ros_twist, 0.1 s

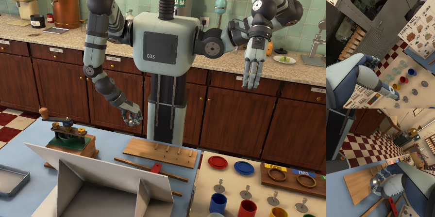R 325 -51 135, -1 -1 -100, -40 92 0, 18, tips 12 24 104, 20 56 105, 5 53 105, -8 36 47. L 438 345 445, 0 0 -100, -100 0 0, 81, tips 13 10 103, 18 -89 104, 3 -89 105, -11 -90 102. Base. Camera 1241 282 776, -84 -19 -51, -25 97 6

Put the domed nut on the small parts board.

right_twist: {linear: {x: -0.111, y: 0.133, z: -0.150}, angular: {x: -0.04, y: 0.00, z: -0.94}}
right_gripper: {position: 0.003}
right_thumb: {thumb_x: 0.000, thumb_y: 0.000, thumb_z: 0.000}
right_index: {index_x: 0.000, index_y: 0.000, index_z: 0.000}
right_middle: {middle_x: 0.000, middle_y: 0.000, middle_z: 0.000}
right_ring: {ring_x: 0.000, ring_y: 0.000, ring_z: 0.000}
left_twist: {linear: {x: 0.000, y: -0.003, z: 0.001}, angular: {x: 0.00, y: 0.00, z: 0.00}}
left_gripper: {position: 0.081}
left_thumb: {thumb_x: 0.000, thumb_y: 0.000, thumb_z: 0.000}
left_index: {index_x: 0.000, index_y: 0.000, index_z: 0.000}
left_middle: {middle_x: 0.000, middle_y: 0.000, middle_z: 0.000}
left_ring: {ring_x: 0.000, ring_y: 0.000, ring_z: 0.000}
cmd_vel: {linear: {x: 0.000, y: 0.000}, angular: {z: 0.00}}
